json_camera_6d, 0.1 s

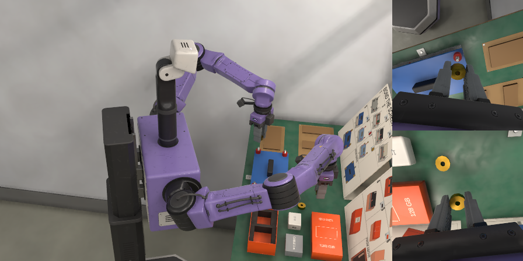R 442 220 1832, 0 80 60, 5 -60 80, 27. L 247 24 1995, 0 81 59, 61 -46 64, 25. Base. Camera 1325, 0 -81 -59
{"right": {"position": [0.442, 0.220, 1.832], "rotation": [-0.999, -0.033, 0.043, 0.054, -0.596, 0.802], "gripper": 0.027}, "left": {"position": [0.247, 0.024, 1.995], "rotation": [-0.791, -0.364, 0.492, 0.612, -0.465, 0.640], "gripper": 0.025}, "base": [0.000, 0.000, 0.000]}

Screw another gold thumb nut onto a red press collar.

{"right": {"position": [0.429, 0.176, 1.803], "rotation": [-1.000, -0.007, 0.008, 0.010, -0.596, 0.803], "gripper": 0.000}, "left": {"position": [0.247, 0.023, 1.995], "rotation": [-0.791, -0.364, 0.492, 0.612, -0.465, 0.639], "gripper": 0.000}, "base": [0.000, 0.000, 0.000]}
